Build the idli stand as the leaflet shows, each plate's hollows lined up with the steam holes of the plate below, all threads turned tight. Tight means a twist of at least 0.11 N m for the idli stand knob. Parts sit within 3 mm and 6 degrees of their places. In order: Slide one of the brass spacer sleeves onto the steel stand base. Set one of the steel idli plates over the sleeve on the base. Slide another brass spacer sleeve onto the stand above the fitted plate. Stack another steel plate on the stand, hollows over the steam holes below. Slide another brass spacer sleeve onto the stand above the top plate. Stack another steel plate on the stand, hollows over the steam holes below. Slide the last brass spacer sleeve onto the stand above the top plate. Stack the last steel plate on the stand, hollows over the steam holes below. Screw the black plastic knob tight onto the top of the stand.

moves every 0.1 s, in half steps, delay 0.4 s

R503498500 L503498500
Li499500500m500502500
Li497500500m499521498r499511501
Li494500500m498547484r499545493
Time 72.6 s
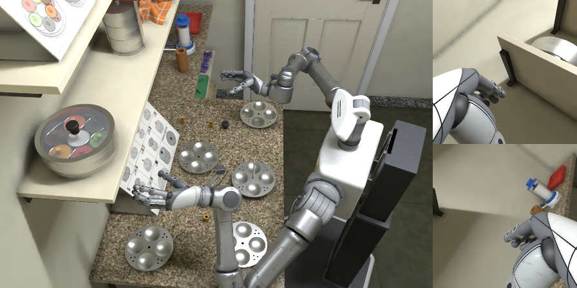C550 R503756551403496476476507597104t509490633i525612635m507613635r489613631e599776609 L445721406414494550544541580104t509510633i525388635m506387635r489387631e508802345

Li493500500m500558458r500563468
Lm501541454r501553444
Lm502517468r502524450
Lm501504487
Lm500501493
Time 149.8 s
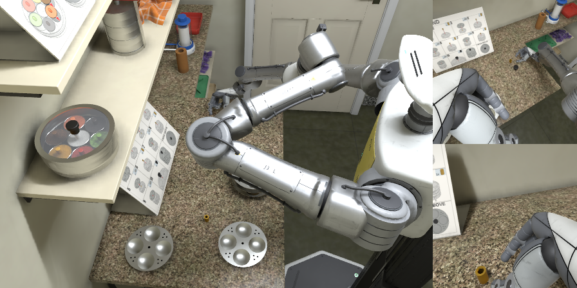C550 R489809557466576445415501553017t515528634i517574635m507547580r489543571e587725527 L563690469554578531584453471013t515470634i516429636m507453580r489456571e492665392

R493504484
R484514473
R480522465
R482522466
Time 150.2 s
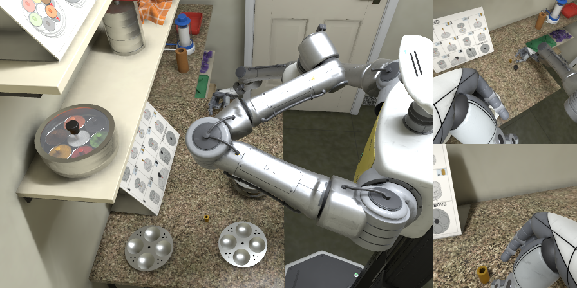C550 R489808557466576445415501553017t515528634i517574635m507547580r489543571e588725527 L563690469554578532583453471013t515470634i516429636m507453580r489456571e492665392

R486518470
R489512475
R499504483
hold
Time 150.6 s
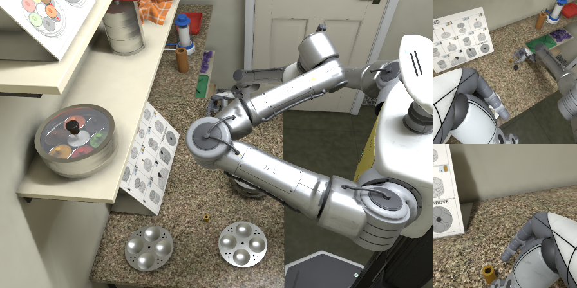C550 R486811554466576445415501553017t515528634i517574635m507547580r489543571e584727524 L563690469554578532584453471013t515470634i516429636m507453580r489456571e492665391

hold
hold
hold
hold
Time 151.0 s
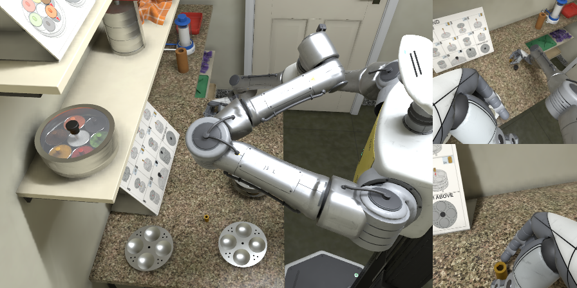C550 R483816549466576445415501552017t515528634i517574635m507547580r489543571e579729519 L563690469555578531583453471013t515470634i516429636m507453580r489456571e492665392

hold
R504492493
hold
hold
hold
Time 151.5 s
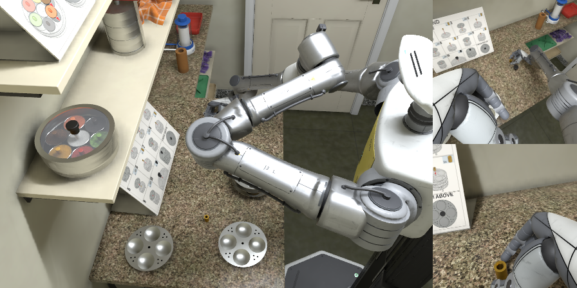C550 R483816549466576445415501553017t515528634i517574635m507547580r489543571e579729519 L563690469555578532583453471013t515470634i516429636m507453580r489456571e492665392

R504494493
Rt501504500i500497500
Rt501506500i500495500
hold
Rt501504500i500495500
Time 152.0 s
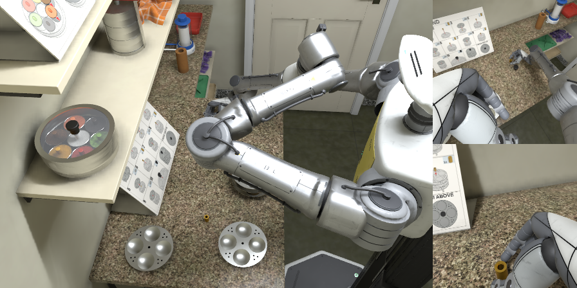C550 R483815549466576445415501553017t515528634i517574635m507547580r489543571e580729519 L563690469554578532583453471013t515470634i516429636m507453580r489456571e492665392

Rt501504500i500495500
Rt501504500i500495500
Rt500504500i500494500
Rt500504499i500495499
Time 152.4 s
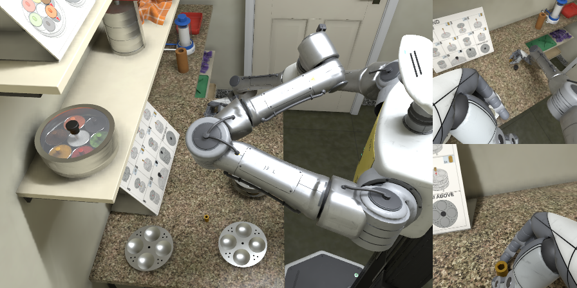C550 R483816549466576445415501553010t516533634i517570635m507547580r489543571e580729519 L563690469555578532583453471013t515470634i516429636m507453580r489456571e492665392

Rt501508497i502491497m500500497r500500497
R505494494t501513496i502488495
R505484494t501513496m500500496r500500497
R505470494502500501500t501514496i502487496m500500497r500500497
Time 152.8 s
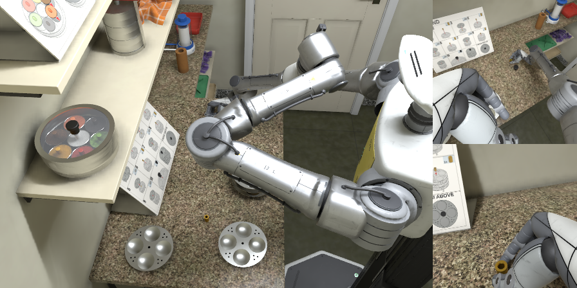C550 R483816549466576445415501553005t516535635i517566636m507547580r489543571e580729519 L563690469554578532583453471013t515470634i516429636m507453580r489456571e492665392

R509456486502498501500t500508498m500500497r500500497e541474545
R515448473499494502500t500506498i501494498m500500497r500500497e544460550
R521444460499492502500t499494502i499506502m499500505r500500505
R517462467500492500500t499497502i499503502
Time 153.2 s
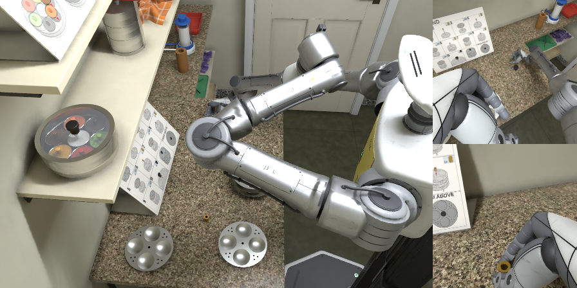C550 R483815549466576445415501553000t517542633i518558633m507547577r489543568e581729521 L562690469555578532583453471013t515470634i516429636m507453580r489456571e492665392

Rt500499502
R501494493t500503501i500498501
Rt501505500i501496500m500500501
Ri501496500
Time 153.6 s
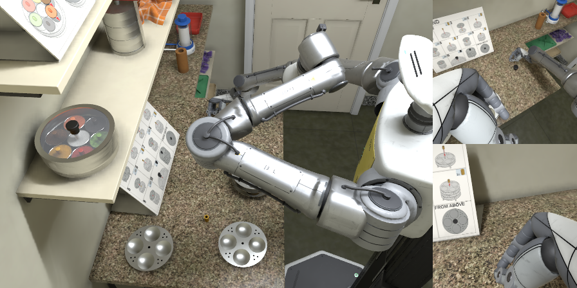C550 R485806545468576444413500550000t517543633i518557633m507547575r489543566e592721532 L563690469555578532583453471013t515470634i516429636m507453580r489456571e492665392

Rt501505498i501495498m501500500
Rt501506498i501495498m500500499r500500499 L503496497
R503492497t499499499i499502499 L503488497
R505490504500504500500t498489500i498511500m500501500r500501500 L500482497
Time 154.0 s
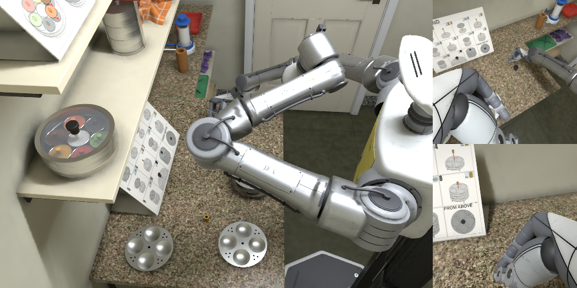C550 R486804543469576443412500548000t517543635i518558636m506547580r489543571e594719533 L562690469555578532583453471013t515470634i516429636m507453580r489456571e492665391

R509490523499510502500t497484500i498516500m500500501r500500501 L500486497
R515492544496518502500t498486500
R526498559495522503500
R532502564495524506500
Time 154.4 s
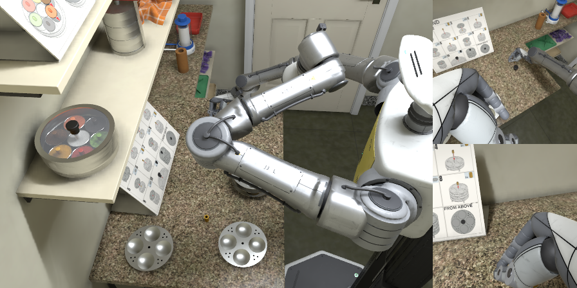C550 R486804543469576443412500548000t518544634i518558635m507547579r489543571e594719533 L563689469555578532583453471013t515470634i516429636m507453580r489456571e492664392

R535508561495524506500
R530512549496520505500
R518520528497514503500
R509524511499510502500
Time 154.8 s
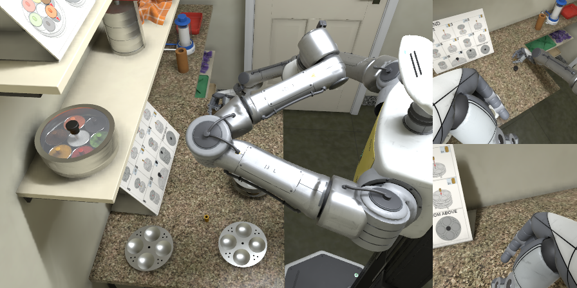C550 R489803551462574445418500557015t515529634i516573635m507547581r489543572e597719535 L562688469555578531583453471013t515470634i516429636m507453580r489456571e493663392

R503514500
hold
R501496496
hold
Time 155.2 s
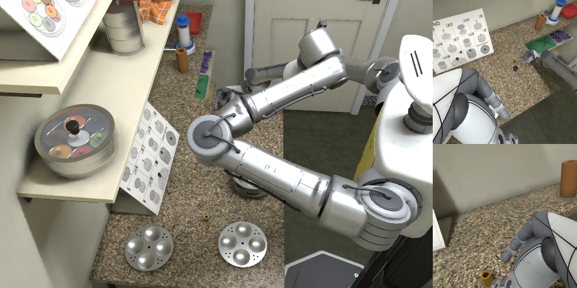C550 R494806563452571449427500568016t515528634i516573635m507547581r489543572e600724533 L563688469554578531584453471013t515470634i516429636m507453580r489456571e492663391

hold
hold
R500496497
R500498497
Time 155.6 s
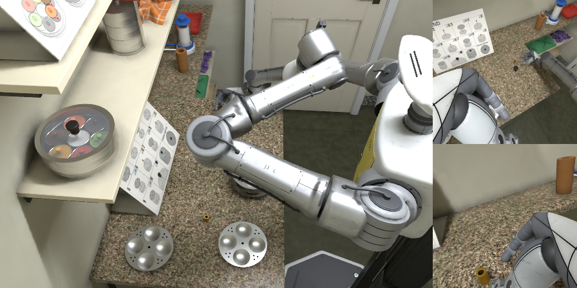C550 R494809563451571449428500570016t515528634i516573635m507547581r489543572e600726532 L562688469555578532583453471013t515470634i516429636m507453580r489456571e492663391

hold
hold
hold
R493502486
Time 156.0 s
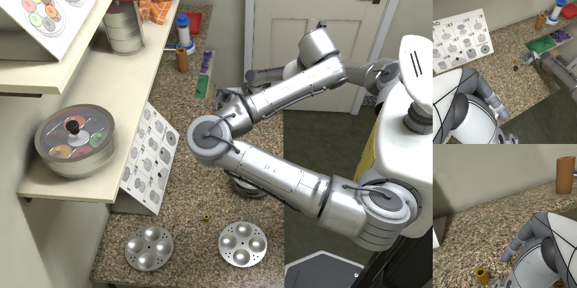C550 R494809563451571449428500570016t515528634i516573635m507547581r489543572e600726531 L562688469554578532583453471013t515470634i516429636m507453580r489456571e493663392

R482512475
R476518467
R475518468
R479516472e463512476
R485512477e467508480
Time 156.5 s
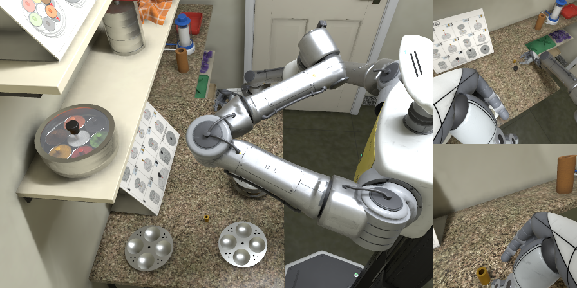C550 R493810562451571449428500570016t515528634i516573635m507547581r489543572e599727531 L563688469554578532584453471013t515470634i516429636m507453580r489456571e493663392

R493504486e477506483
hold
hold
hold
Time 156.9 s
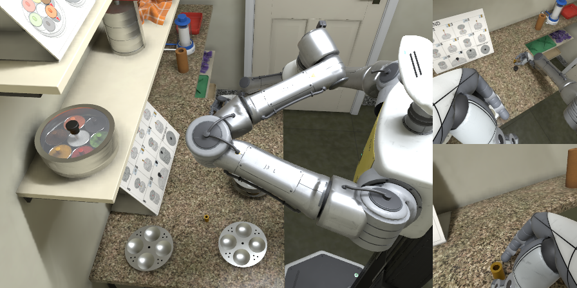C550 R488815557451571449428500570016t515528634i516573635m507547581r489543572e593730526 L562688469555578532583453471013t515470634i516429636m507453580r489456571e493663391

Rt500501500i500499500
Rt501505500i500496500
Ri500496500
Ri500496500
Rt500503500i500496500
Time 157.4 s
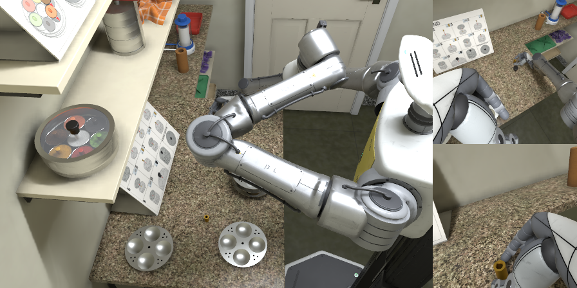C550 R487816556451571449428500570016t515528634i516573635m507547581r489543572e591730525 L562688469554578531583453471013t515470634i516429636m507453580r489456571e493663392

Rt500503500i500496500
Ri500495500
Rt500503500i500495500
Rt500501500i500498500
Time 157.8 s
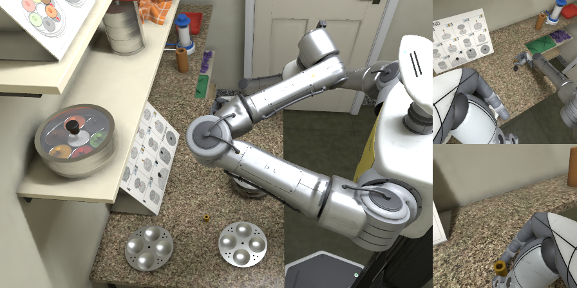C550 R487816556451571450428500570009t516533634i517569635m507547580r489543572e591730525 L562688469555578532583453471013t515470634i516429636m507453580r489456571e493663392

Rt500507498i501494498m500500498r500500498
Rt501512496i502489496m500500496r500500497
Rt501514496i502487495r500500497
R502492494t501514496i502486495m500500497r500500497
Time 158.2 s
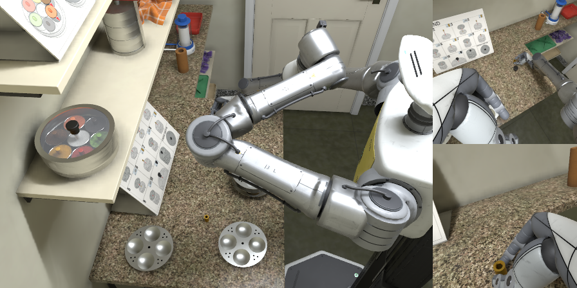C550 R487816556451571450428500570006t516534634i517565636m507547580r489543572e591730525 L562688469554578532583453471013t515470634i516429636m507453580r489456571e493663392

R501478493t501514496m500500497r500500497
R499462492t501514496m500500497r500500497
R497448485502496501500t501514496m500500497r500500497
R496440473500494500500t501514496m500500497r500501497
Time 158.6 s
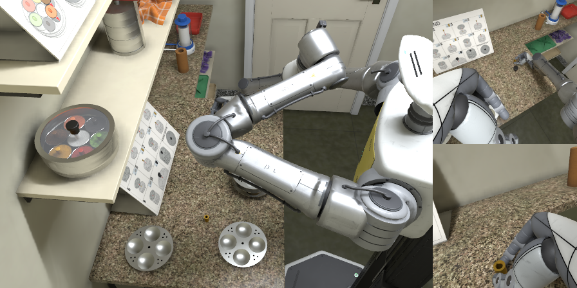C550 R487816556451571450428500570003t516536634i517564635m507547577r489543568e591730525 L562688469555578532583453471013t515470634i516429636m507453580r489456571e493663392

R495430456500490500500t501514496m500500497r500501497
R498428441500486500500t501514496m500500497r500501497
R505428426500484500500t501514496m500500497r500501498
R511430415500484500500t501514496m500501497
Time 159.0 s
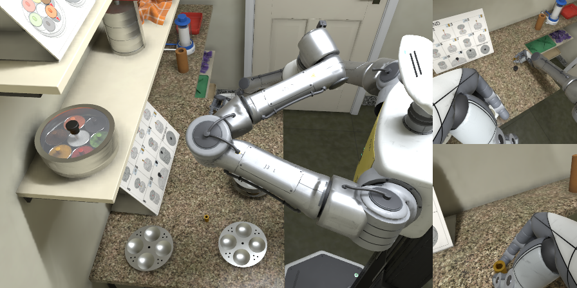C550 R486809554451571449427499569004t516536634i517564635m507547573r489543565e594725530 L562688469555578532583453471013t515470634i516429636m507453580r489456571e493663392

R519434409500482500500t501514496r500502499
R525438408498482499500t501514496
R531444408498482499500t501514496
R535446406500482500500t501514496i502487496
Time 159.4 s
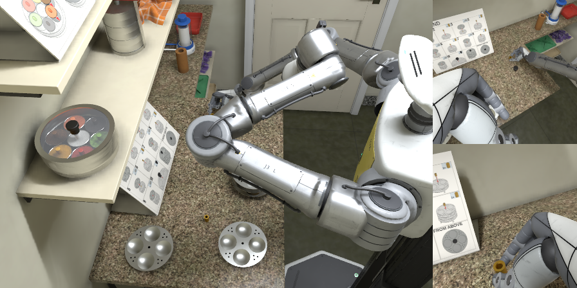C550 R487795542456571445422499562004t516536634i517564635m507548570r489545561e596707539 L562688469555578531583453471013t515470634i516429636m507453580r489456571e492663391

R538450406500482500500t501514496
R539452407500482500500t501514495
R545456407498484499500t501513496
R548460407498484499500t501513496
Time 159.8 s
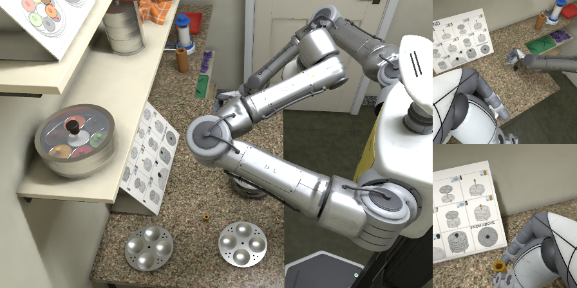C550 R493784524462571441415500553004t516536634i517564635m507548568r489547560e594687543 L562688469555578531583453471013t515470634i516429636m507453580r489456571e493663392

R550464406500484500500t501512496
R552466408499484502500t501513496
R556470409499484502500t501513496
R558478410498486499500t501513496
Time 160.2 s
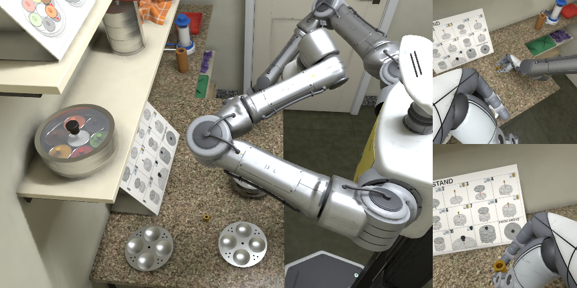C550 R502775506469571437411500545004t516537634i517565636m507548568r489547560e594674544 L562688469555578531583453471013t515470634i516429636m507453580r489456571e493663392

R557488414498486499500t501513496
R553496422500488500500t501513496
R547512435500490500500t501513496
R538522449500492500500t501513496
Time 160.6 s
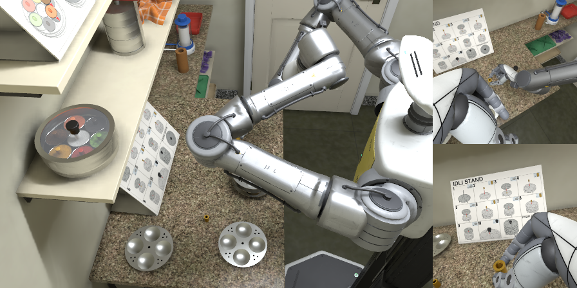C550 R512769490474571435407499537004t516537634i517565636m507548568r489547560e594666544 L562688469555578531583453471013t515470634i516429636m507453580r489456571e493663392

R527530468t501513496
R514530483t501513496
R505520491t501513496
Rt500513496
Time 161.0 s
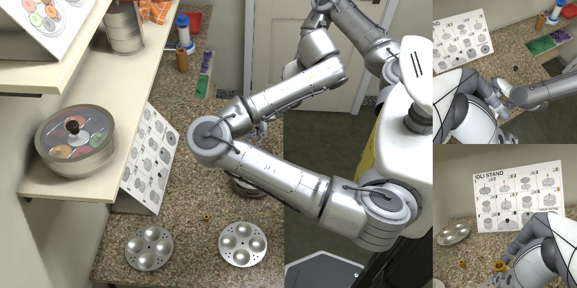C550 R524770474479571433404500529004t516537634i517565636m507548568r489547560e592666543 L562688469555578532583453471013t515470634i516429636m507453580r489456571e493663392

Rt500513496
Rt500513496
Rt500513496
Rt500513496
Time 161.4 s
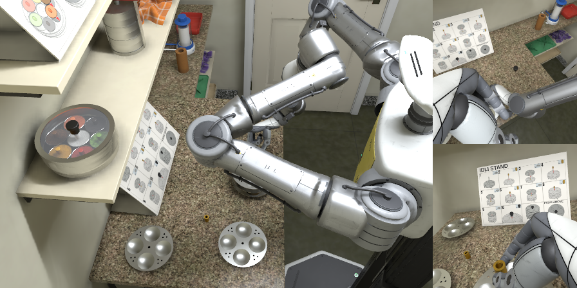C550 R527775471480571433404500528004t516537634i517565636m507548568r489547560e590672543 L562688469554578531583453471013t515470634i516429636m507453580r489456571e493663392

R500500500t500513496
Rt500513496
Rt500513496
R503498497t500513496
Rt500513496i502486495
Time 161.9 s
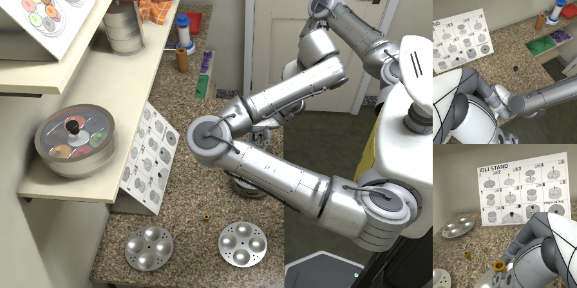C550 R527775471480571433404500528004t516537634i517565636m507548568r489547560e590672543 L562688469554578532583453471013t515470634i516429636m507453580r489456571e493663392

Rt500513496
R501500498t500513496
R503506500t500513496
R504510498t500513496
R503512497t500513496
R501516496t500513496
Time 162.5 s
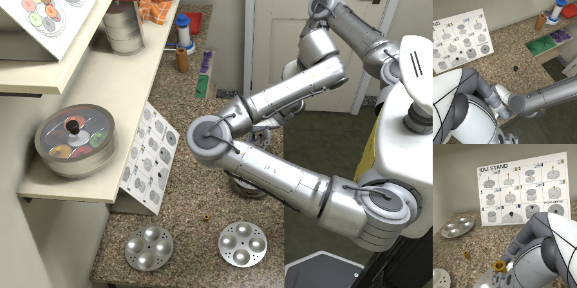C550 R527775471480571433404500528004t516537634i517564636m507548568r489547560e590672543 L562688469555578532583453471013t515470634i516429636m507453580r489456571e493663392

R501524496t500513496
R503536497t500513496
R501546498t500513496
R501550498t500513496
